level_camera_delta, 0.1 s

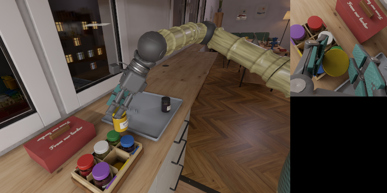R -115 249 407, -57 81 -11, -20 -1 98, 49. Base. Camera 1363, -2 46 89, 100 4 0

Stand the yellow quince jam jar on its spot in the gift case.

R494500450500499500485 B500500500
